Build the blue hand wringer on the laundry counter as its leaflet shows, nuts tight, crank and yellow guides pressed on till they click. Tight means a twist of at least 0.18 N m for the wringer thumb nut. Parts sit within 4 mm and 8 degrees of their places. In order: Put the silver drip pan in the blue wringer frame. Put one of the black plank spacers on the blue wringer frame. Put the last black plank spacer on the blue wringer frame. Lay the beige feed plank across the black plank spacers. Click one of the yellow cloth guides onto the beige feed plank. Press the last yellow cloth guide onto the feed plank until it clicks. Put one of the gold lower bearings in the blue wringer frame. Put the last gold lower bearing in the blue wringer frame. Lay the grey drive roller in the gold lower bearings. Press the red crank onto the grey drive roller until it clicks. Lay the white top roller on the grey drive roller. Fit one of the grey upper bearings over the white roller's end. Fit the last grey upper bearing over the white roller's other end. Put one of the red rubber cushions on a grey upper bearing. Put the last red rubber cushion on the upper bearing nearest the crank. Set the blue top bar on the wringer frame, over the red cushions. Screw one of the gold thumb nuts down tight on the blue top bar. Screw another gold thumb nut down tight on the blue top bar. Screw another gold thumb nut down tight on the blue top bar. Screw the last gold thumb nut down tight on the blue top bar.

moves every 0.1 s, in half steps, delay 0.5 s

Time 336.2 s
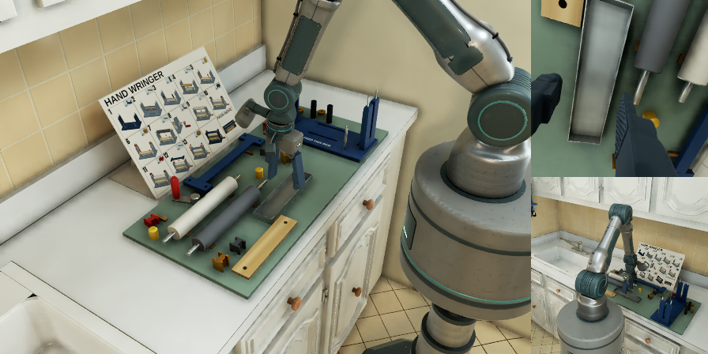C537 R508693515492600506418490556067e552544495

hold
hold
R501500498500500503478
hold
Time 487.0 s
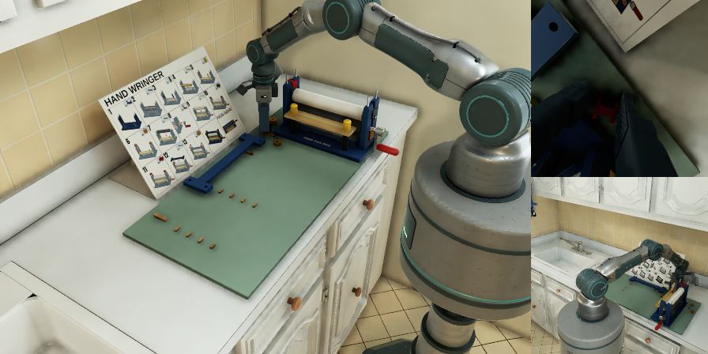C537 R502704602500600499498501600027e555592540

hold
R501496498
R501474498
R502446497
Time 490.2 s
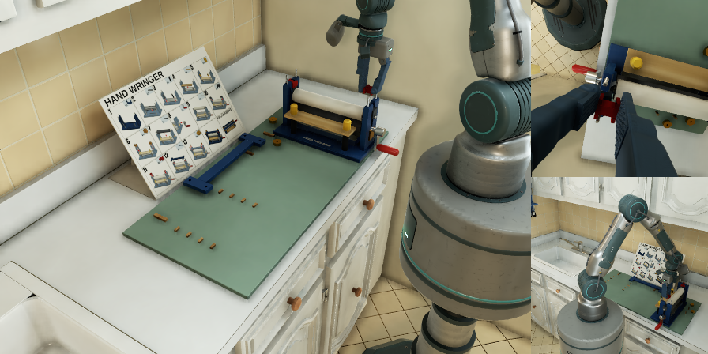C537 R575659568500600499418500558025e600525510

R501508496501500498500
R501516496
R501520498
R501518498
R501516498
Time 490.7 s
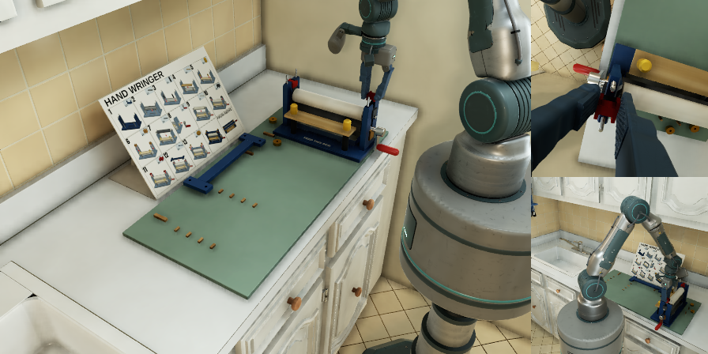C537 R575662568499600499417500556025e600526512

R502516497
R501516498
R501514498
R501508498
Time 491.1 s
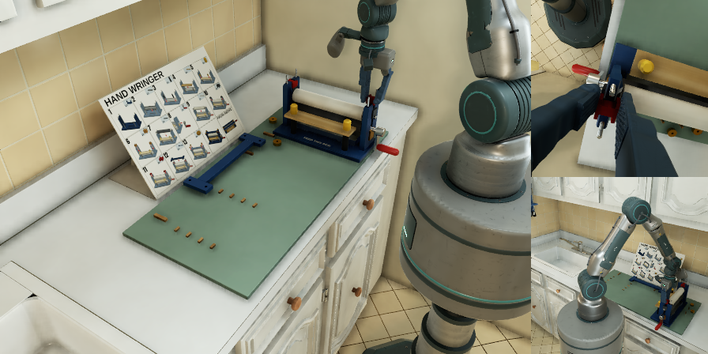C537 R575666568500600500417500556025e599527514

hold
hold
hold
hold
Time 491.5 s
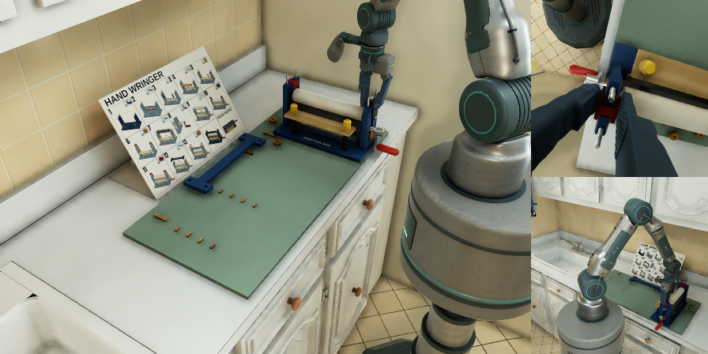C537 R575668568500600500417500556025e598528516

R501502498502500501510
R501502498502500501509
R501502498500500500500
hold
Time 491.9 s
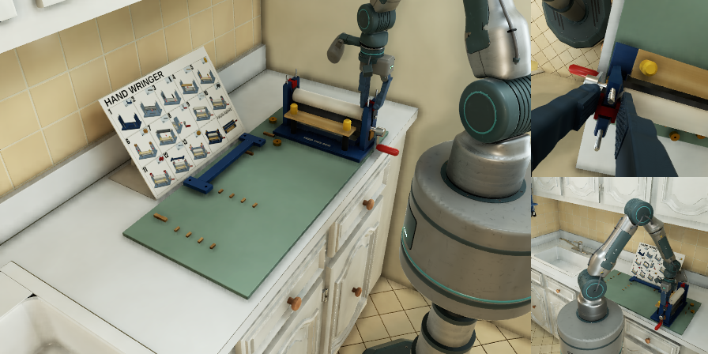C537 R575669568500600500417500556025e598529516

R500494497500500500506
R500470497500498500500
R496442499500488500500
R491418499502462501500
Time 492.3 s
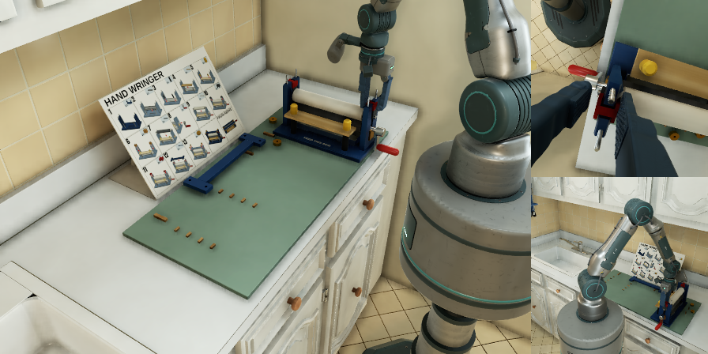C537 R575669568500600500417500556034e598529516

R482412494500438503500
R457426488500426503500
R430454484500424503500
R412492478499426502500
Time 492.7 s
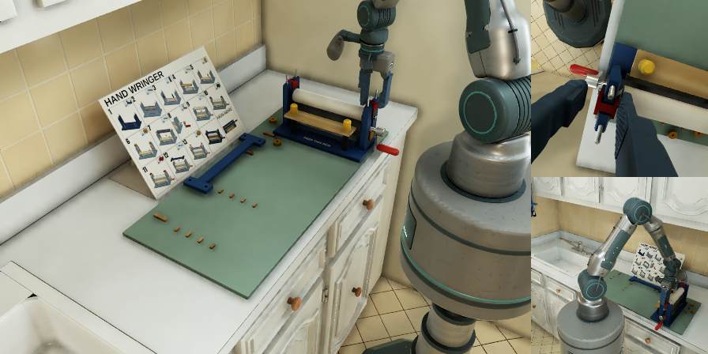C537 R575663568500600500415500553040e599526512

R405520478499426502500
R405538478498426503500
R408542477498426503500
R408544477498426503500
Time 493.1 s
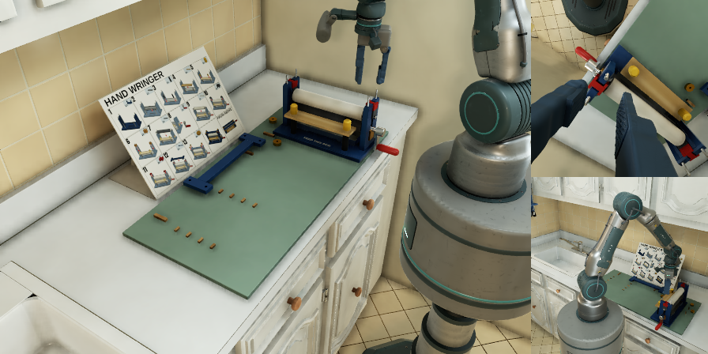C537 R566647566498600501400498505040e600521503

R406544476498426503500
R409544476498426503500
R410542477498426503500
R409542478498426503500
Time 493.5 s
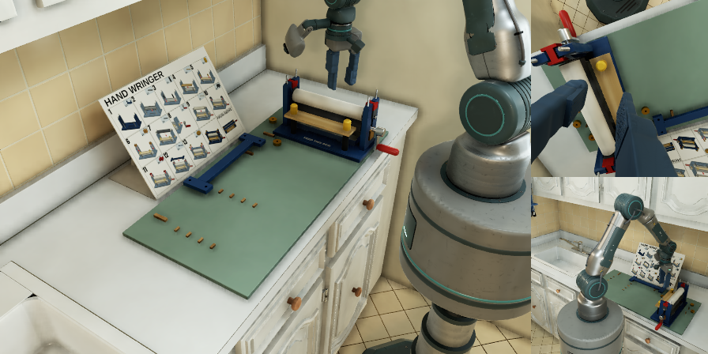C537 R548652562498600498410497457040e592525505

R408544477498426503500
R408544477498426503500
R410542477498426503500
R410542477498426503500
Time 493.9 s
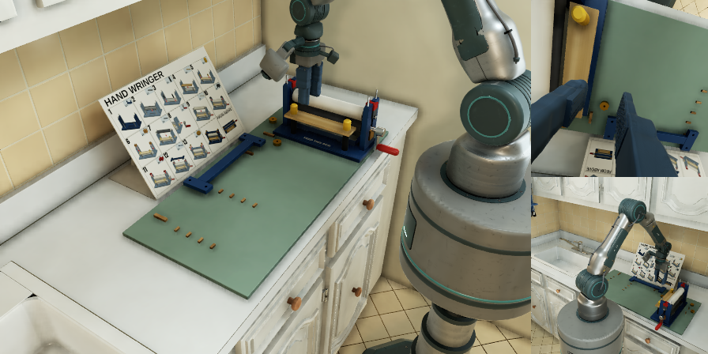C537 R526662557499600495452495412040e576534510

R409542478497426500500
R409544478497426500500
R414548479499428502500
R429556483500430500500
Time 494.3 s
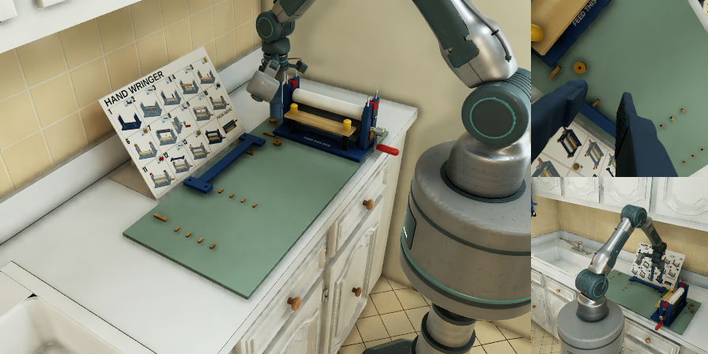C537 R506671553501600493506493400040e561546512

R445562487500436500500
R469556492499454502500
R490538497500470503500
R500518500502486501500
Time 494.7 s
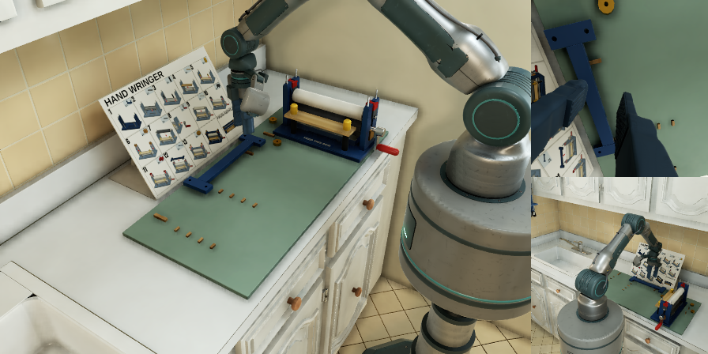C537 R486680548506600492558490419040e547561512

hold
hold
hold
hold
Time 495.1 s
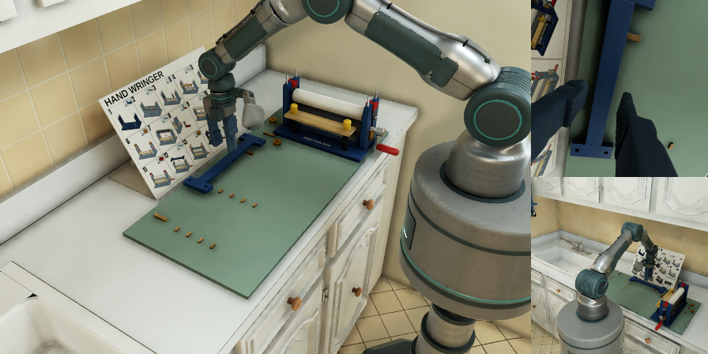C537 R478692547508599494583489446040e540573512

hold
R503500500
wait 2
R503504500
R504518498
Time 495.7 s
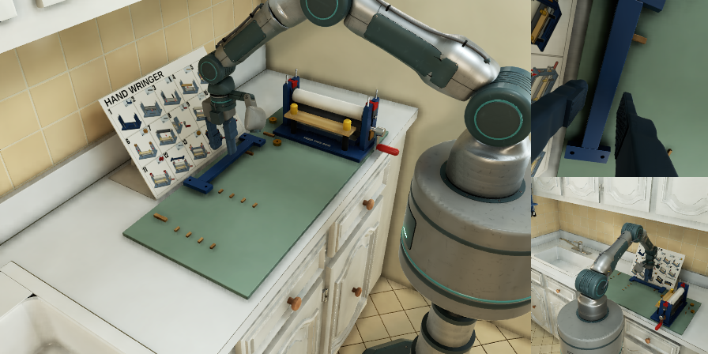C537 R478692547509599494584490447040e539573512

R502534497
R501544498
R501544498
R500532500
R500520500
R500510500
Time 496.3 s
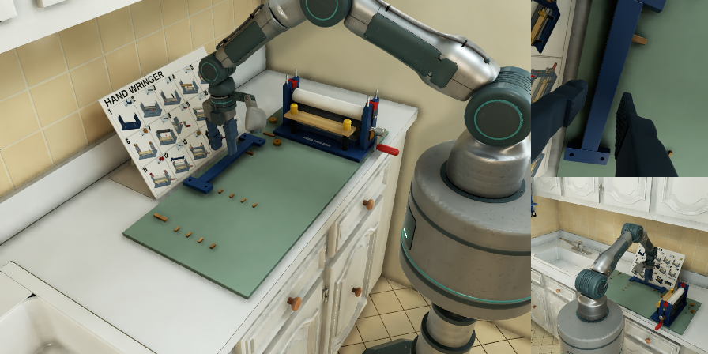C537 R479695547509599494584490447040e538575512

hold
hold
R501500498500500500478
hold
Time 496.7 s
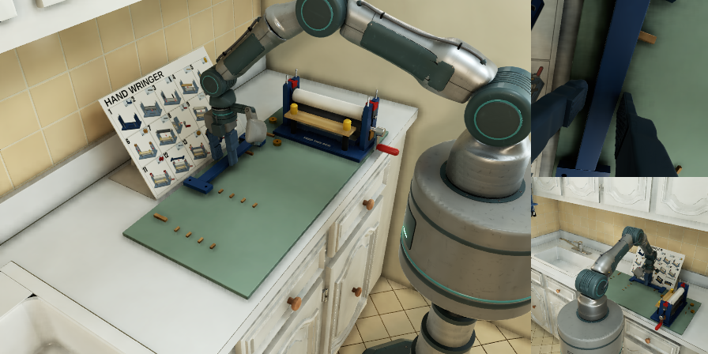C537 R478703547509599494584489447040e537580513

hold
hold
hold
hold
hold
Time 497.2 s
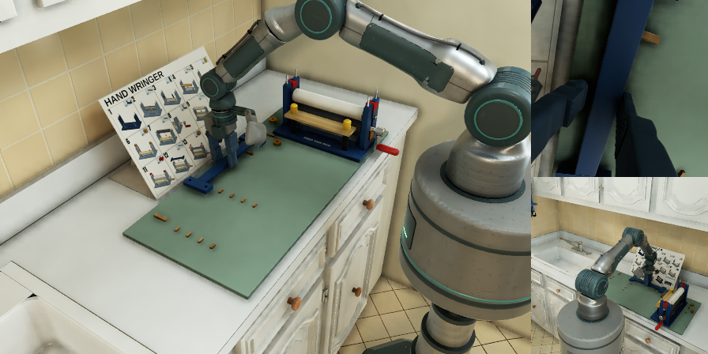C537 R478704547509599494584490447040e537581513

hold
R501474498
R503444500502504501500
R504412501500520503500
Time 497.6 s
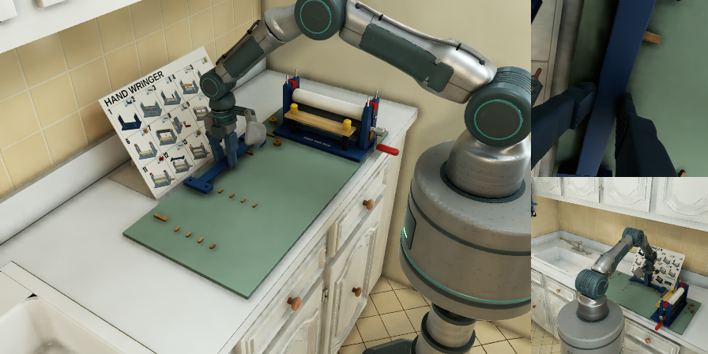C537 R478704547509599494584489447030e537581513

R512398504500538500500
R526396512500546500500
R543406519500546500500
R560424529500546500500
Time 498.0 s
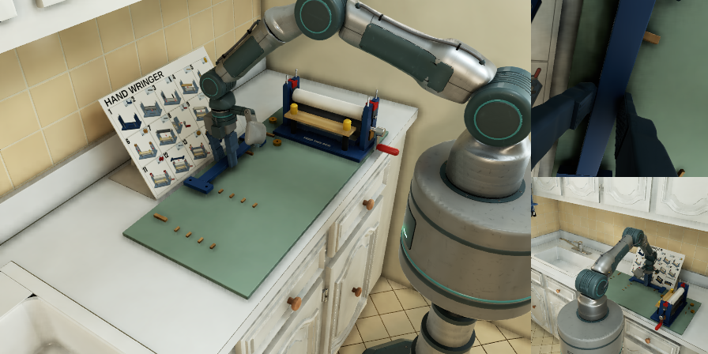C537 R478701547509599494584489446030e538577513

R575440537498546499500
R585454542498546499500
R590464543500546500500
R591470544500546500500
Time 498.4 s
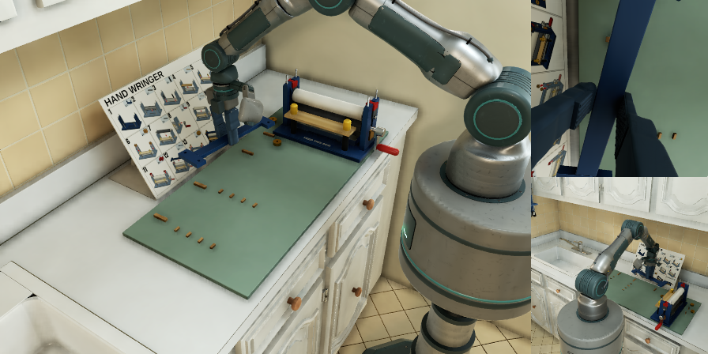C537 R481683548507600493569490428030e544566512

R591470544501544498500
R591470544501544498500
R591470544501546498500
R591470544500546500500
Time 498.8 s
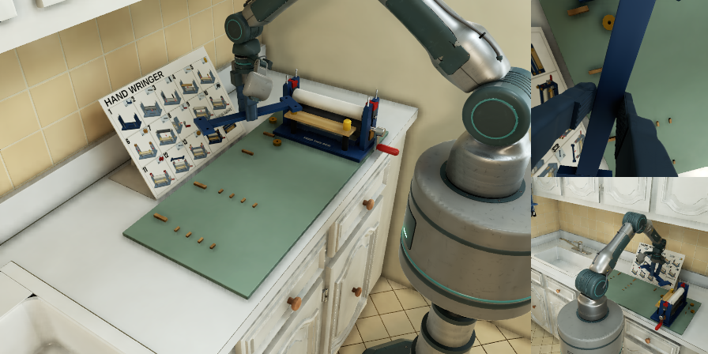C537 R498669557503599490536490407030e559550515

R593470543500546500500
R593470543501546498500
R590470543501544498500
R579476538501538498500
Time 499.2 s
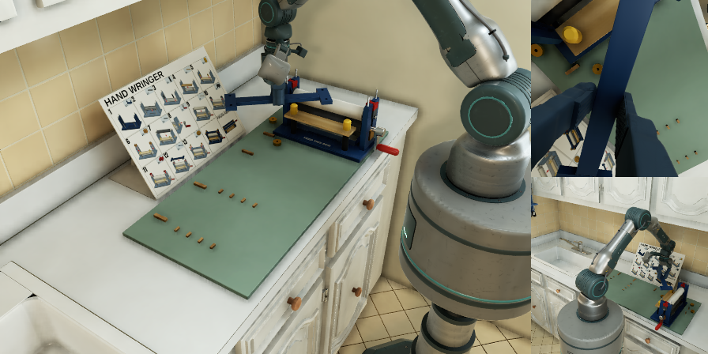C537 R517663567500599490502490401030e572542518

R565484533501532498500
R545500520501524498500
R525514510501518498500
R510512503
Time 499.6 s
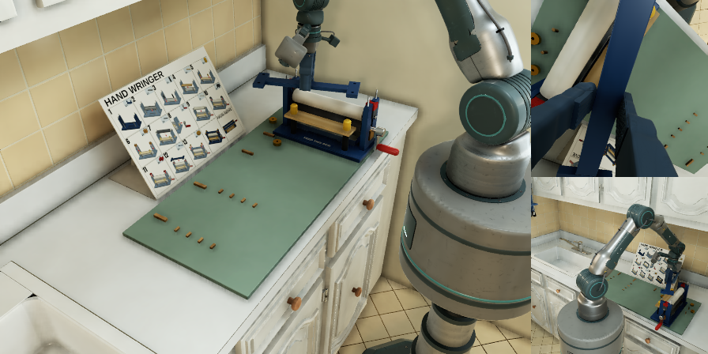C537 R534657576497599490471489405030e581538520

R504502498
hold
hold
R501498498
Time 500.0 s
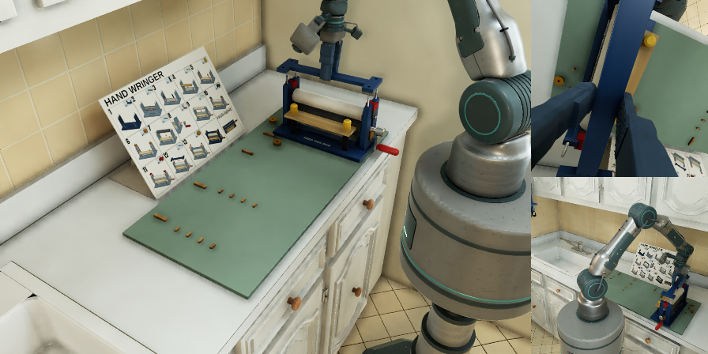C537 R549655584495599491447490416030e589536522

hold
R501502498
R502510497499502502500
R502516497
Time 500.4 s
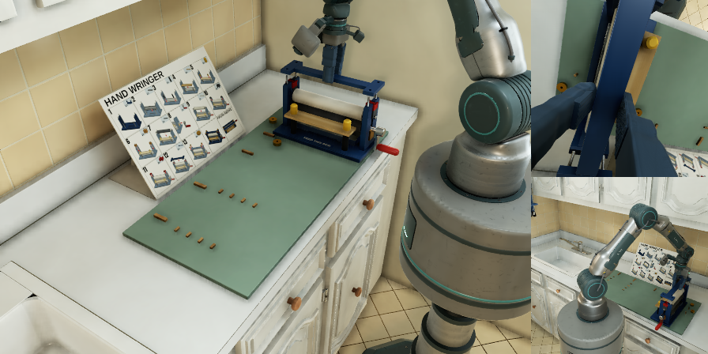C537 R549656584495600492445490417030e589536522

R502516497
R501518498
R501522498
R501524498
R502522497
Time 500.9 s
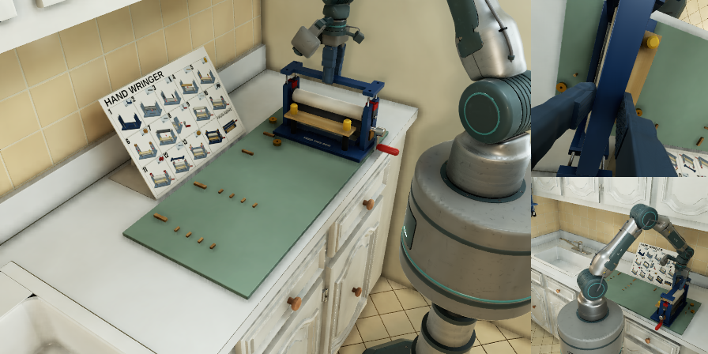C537 R550658584494599491444489418030e589537524

R502514497
R502504497
hold
hold
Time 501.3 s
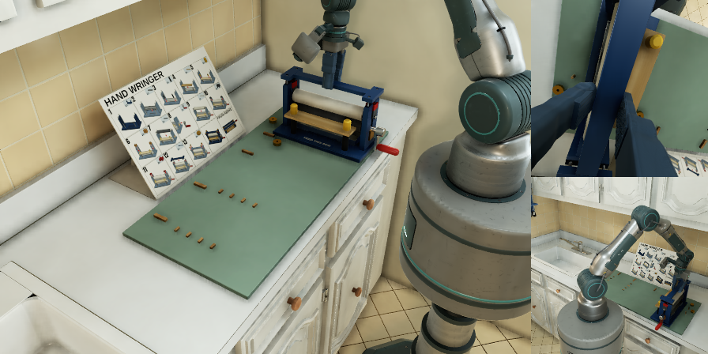C537 R549663584494599491444489418030e587539526

hold
hold
R500498497
hold
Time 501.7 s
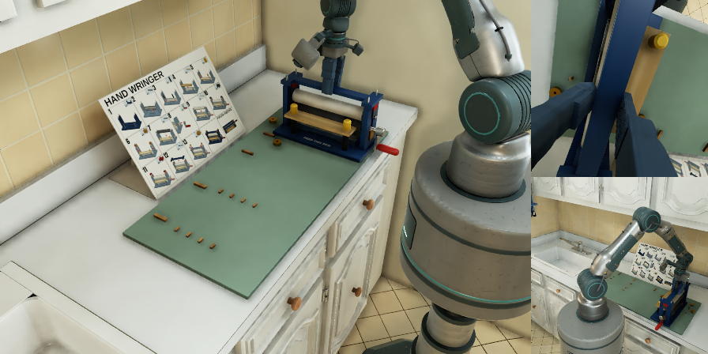C537 R549666584494599491444489418030e587540527

hold
R502498497
hold
hold
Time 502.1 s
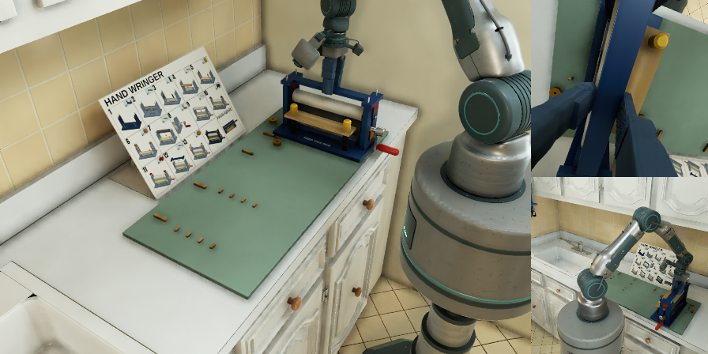C537 R549666584494599491444489418030e587540527

hold
hold
hold
hold
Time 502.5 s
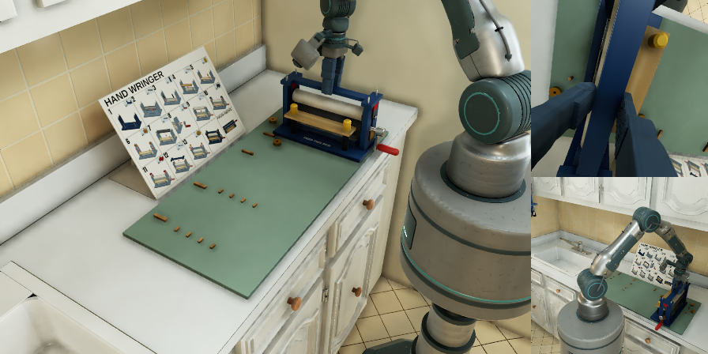C537 R549666584494599491444489418030e587540527

hold
hold
hold
hold
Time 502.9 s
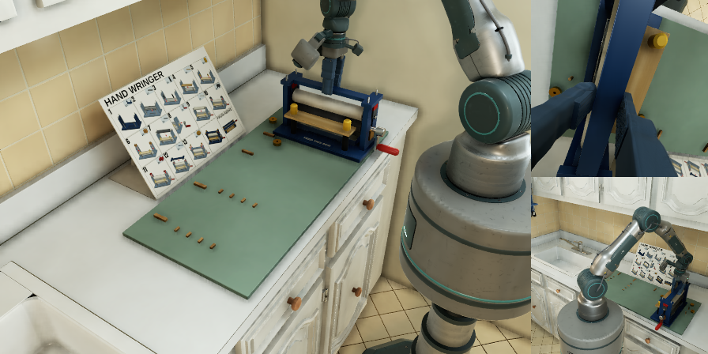C537 R549666584494599491444489418030e587540526

hold
hold
hold
hold
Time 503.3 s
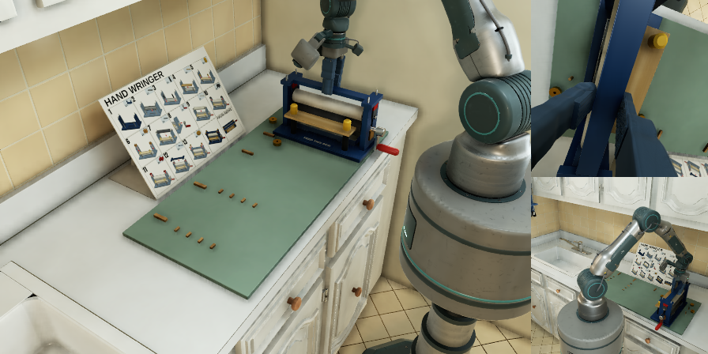C537 R549666584494599491444489418030e587540527

hold
hold
R502500497500500500510
R502500497500500500507
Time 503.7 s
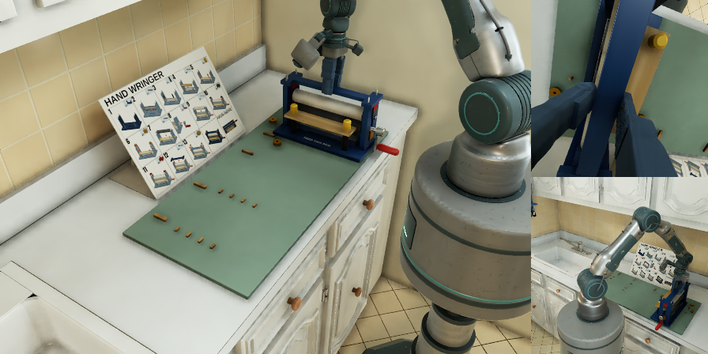C537 R549666584494599491444489418030e587540526

hold
hold
R501500498
hold
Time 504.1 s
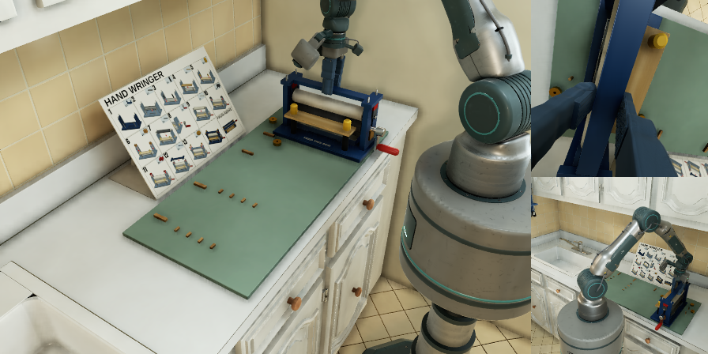C537 R549666584494599491444489418030e587540526

R500486497500498500500
R499458494500494500500
R498430493502478501500
R493412492502450501500
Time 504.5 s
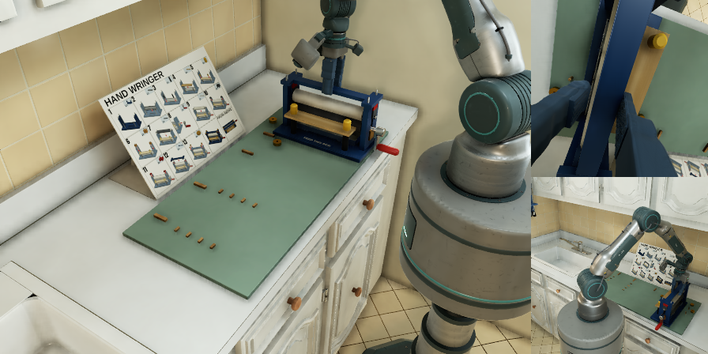C537 R549666584494599491444489418037e587540526

R474422488501430498500
R446450483501422498500
R425492477501422498500
R419528476503424500500
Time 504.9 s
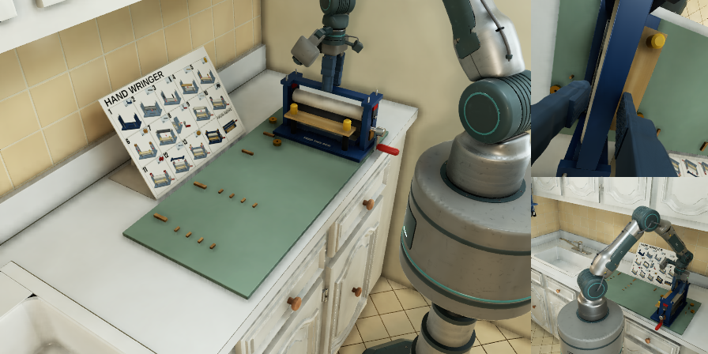C537 R549660583494599491448489416037e588536523

R420554477502424501500
R428566480502424501500
R437576481502424501500
R447582484503424502500
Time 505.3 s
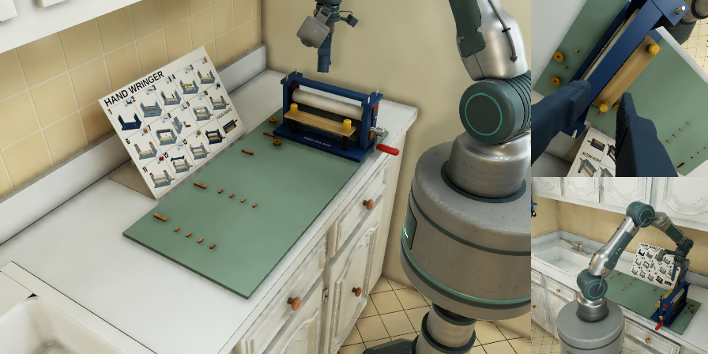C537 R541646581499600491496491401037e584535518

R462590487503424502500
R474596491500426503500
R485598494500426503500
R495594496502430504500
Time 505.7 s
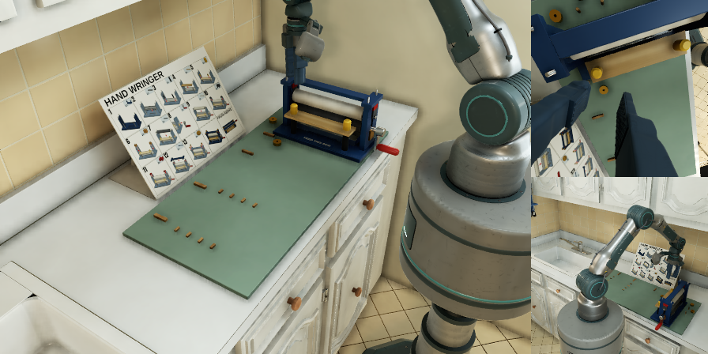C537 R524658577504600492551491414037e571544521

R501578498502440504500
R503556500502458501500
R501532498502476501500
hold
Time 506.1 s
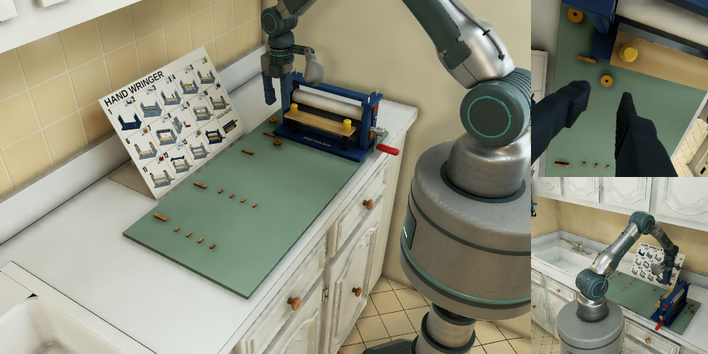C537 R516678575506600496589492455037e562555525

hold
hold
hold
R503518500
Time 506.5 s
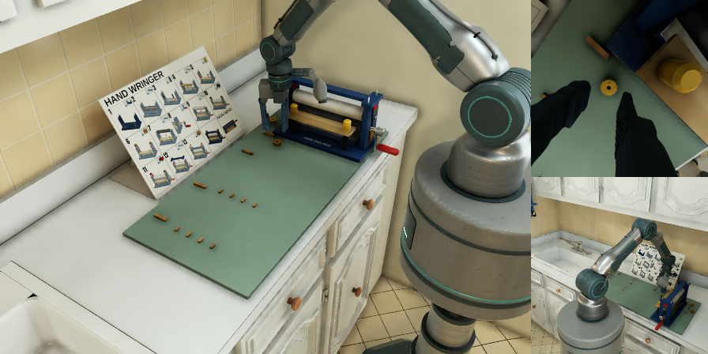C537 R516693575506600498600494493037e559562528

R503536500
R503546500
R501542498
R500532497
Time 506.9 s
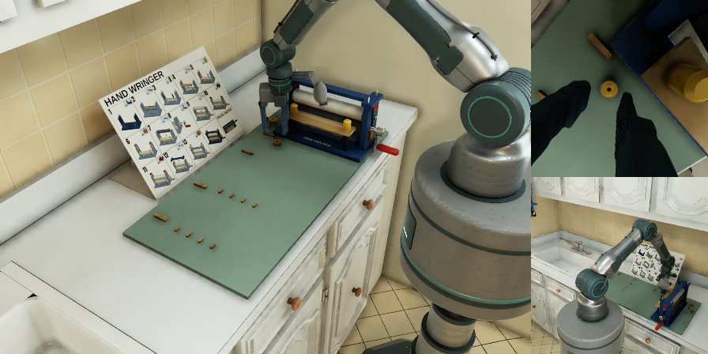C537 R516694575505600499600495495037e559562528

R500522497
R498510499
hold
hold
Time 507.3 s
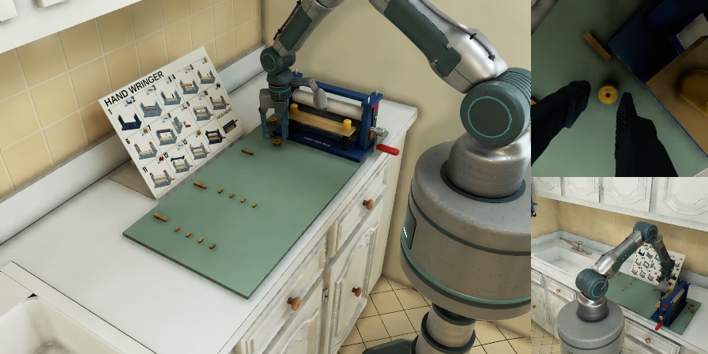C537 R516701575505600499600495495037e557568530

R502500497500498500478
hold
hold
hold
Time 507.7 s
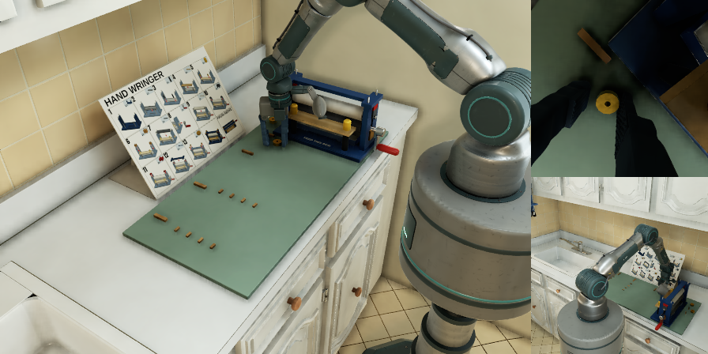C537 R515705575505600499600495495037e556570531

hold
hold
hold
hold
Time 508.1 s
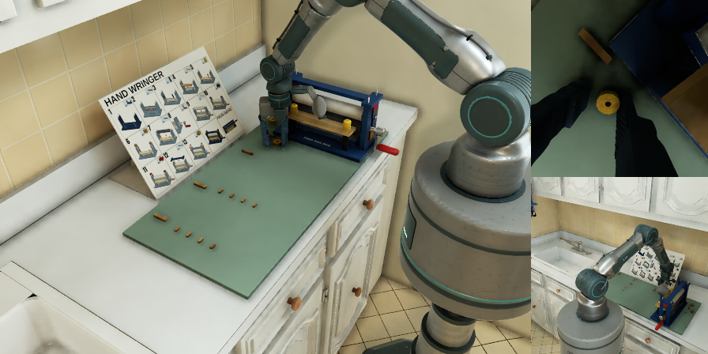C537 R515705575505600499600495496029e556570531

R501468498
R501436498502498501500
R501408498502490501500
R503396500500480500500
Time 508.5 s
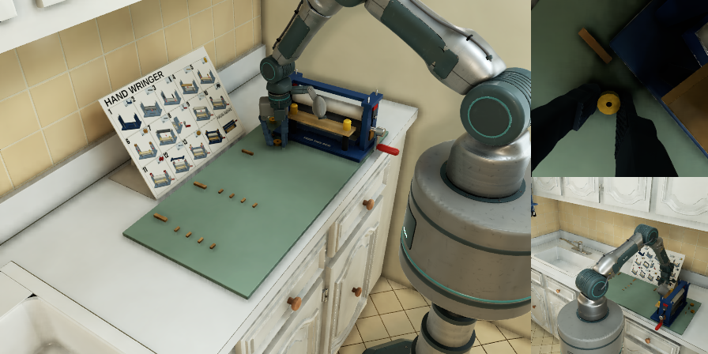C537 R515705575505600499600495496025e556570531

R502386507500476497500
R507388515500478497500
R512396531500478500500
R517402547500476500500
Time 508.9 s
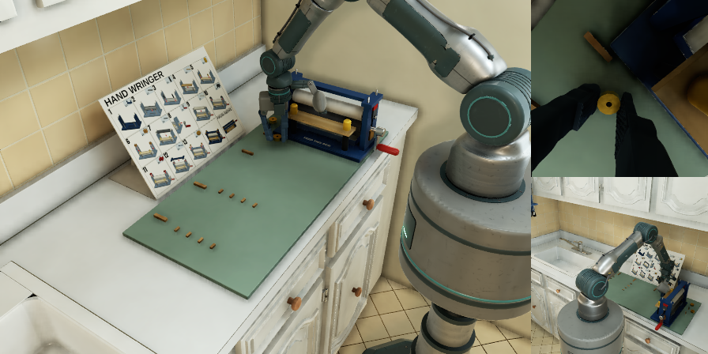C537 R515696575505600500600495497025e559562527

R520414564500476500500
R522426575500478500500
R523440574500482500500
R522454565500484500500
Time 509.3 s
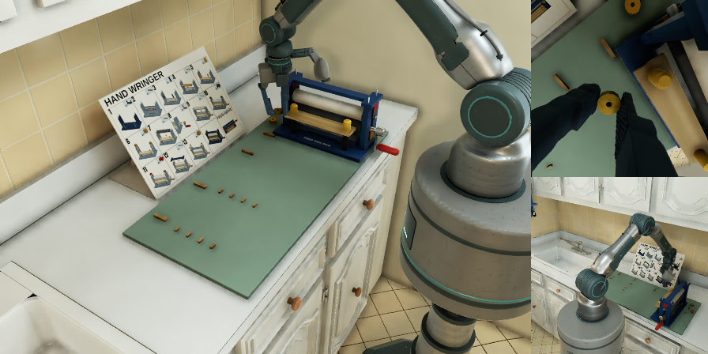C537 R516672578505600501599495514025e566550522

R516480546501486498500
R510504527503490500500
R505510511
R503502502
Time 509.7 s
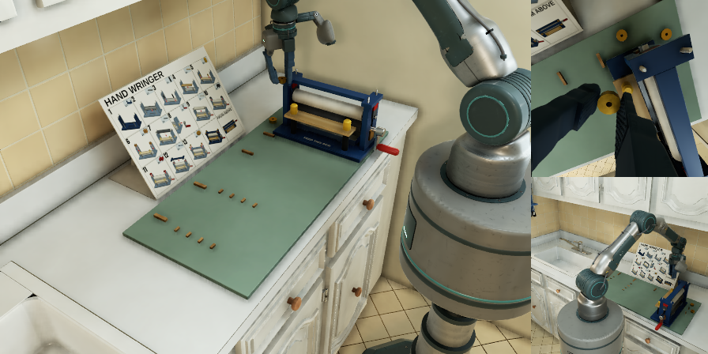C537 R520655592505600501595495531025e571549526

R503498500500500500500
hold
hold
R501518496
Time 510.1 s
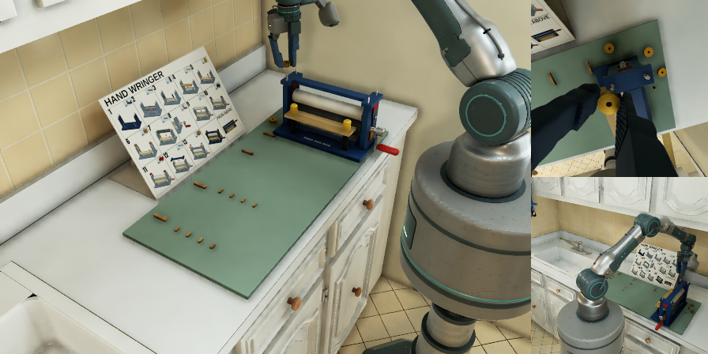C537 R523651601505600501592495539025e572552529

R499534494
R501534496
R502522497
R502516497
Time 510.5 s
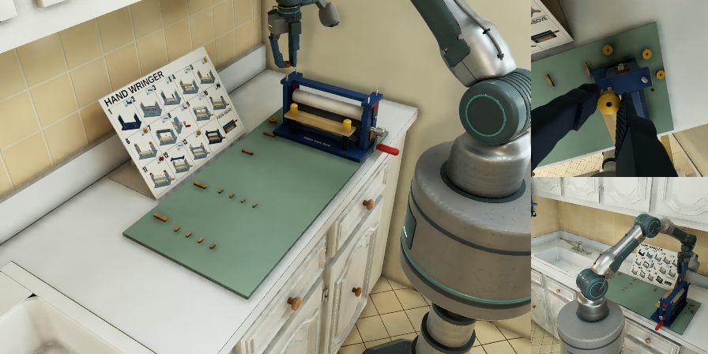C537 R523651602505600501592495539025e572552530

R501516498
R501516498
R502514497500508500500
R501510491500550500500
